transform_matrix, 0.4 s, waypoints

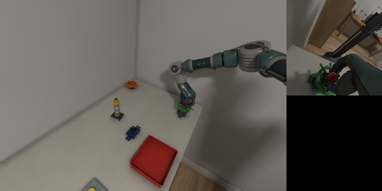R 240 -594 83, 0 0 -100, -73 68 0, 22, tips 16 28 124, 23 65 125, 6 65 125, -10 40 59, -21 40 54. Base. Camera 490 15 567, 1 -80 -60, -100 -6 7
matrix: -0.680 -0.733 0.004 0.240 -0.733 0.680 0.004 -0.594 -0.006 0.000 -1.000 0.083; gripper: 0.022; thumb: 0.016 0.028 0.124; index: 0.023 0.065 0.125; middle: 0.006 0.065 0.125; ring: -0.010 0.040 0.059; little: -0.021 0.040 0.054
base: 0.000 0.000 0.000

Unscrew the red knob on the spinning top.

matrix: 0.253 -0.967 0.001 0.241 -0.967 -0.253 -0.004 -0.594 0.004 0.000 -1.000 0.083; gripper: 0.007; thumb: 0.015 0.040 0.121; index: 0.022 0.058 0.123; middle: 0.006 0.059 0.123; ring: -0.010 0.041 0.057; little: -0.021 0.040 0.052
